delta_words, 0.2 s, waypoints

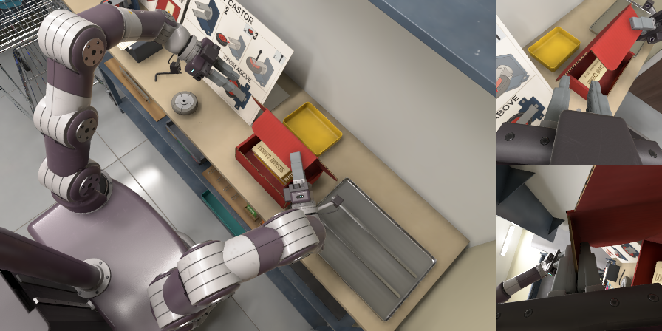R 171 870 404, -15 -25 96, 32 91 28, 6. L -6 805 596, 78 57 -27, -33 0 -95, 26. Base. Camera 1073, 5 92 40, 100 -5 0

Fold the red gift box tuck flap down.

R right 3 up 9 away 3 tipnear 7 tipleft 7 close 6 L right 0 B500500500
